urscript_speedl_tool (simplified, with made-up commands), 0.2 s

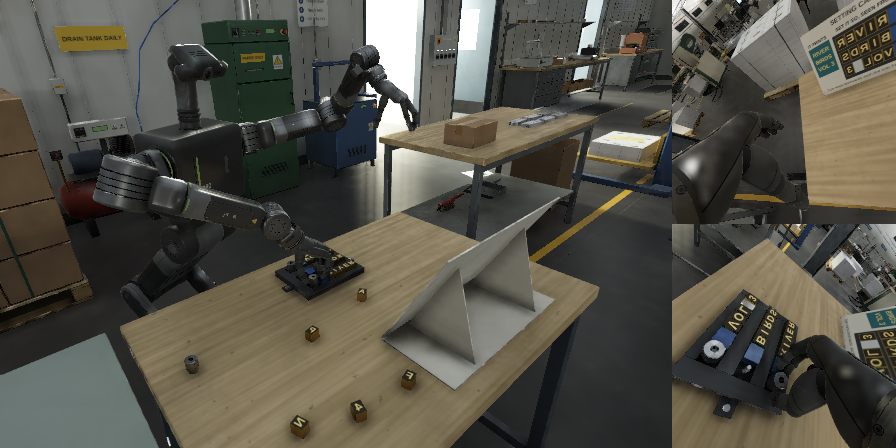R -80 568 892, -1 100 -1, 84 1 55, 31, tips 15 24 124, 24 70 126, 7 70 125, -10 40 66, -21 39 59. L 171 256 1258, 0 100 0, -88 0 48, 96, tips 15 12 123, 21 -106 124, 4 -106 125, -13 -107 122, -28 -104 102. Base. Camera 612, -2 42 91, 100 4 0

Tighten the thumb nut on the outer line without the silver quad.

right: speedl(in_tool([0.001, -0.004, 0.001, 0.00, -0.01, -1.15]), a=5)
right: rq_move(172)
right: set_thumb([0.000, 0.000, 0.000])
right: set_index([0.000, 0.000, 0.000])
right: set_middle([0.000, 0.000, 0.000])
right: set_ring([0.000, 0.000, 0.000])
right: set_little([0.000, 0.000, 0.000])
left: speedl(in_tool([0.002, 0.000, 0.000, 0.00, 0.00, 0.00]), a=5)
left: rq_move(0)
left: set_thumb([0.000, 0.000, 0.000])
left: set_index([0.000, 0.000, 0.000])
left: set_middle([0.000, 0.000, 0.000])
left: set_ring([0.000, 0.000, 0.000])
left: set_little([0.000, 0.000, 0.000])
set_base([0.000, 0.000, 0.00])
